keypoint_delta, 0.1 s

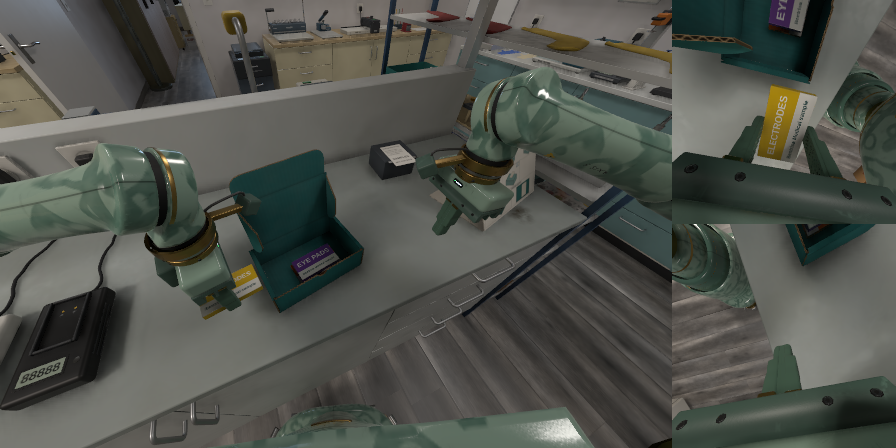R 198 321 274, -9 100 -4, -35 0 94, 0. L -179 345 164, -1 100 0, 55 1 -83, 51. Base. Head -5 49. Camera 483, 0 75 66, 100 0 0

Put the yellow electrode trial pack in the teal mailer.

R500500500 L555498524501499504505500496 B500500500 E501500
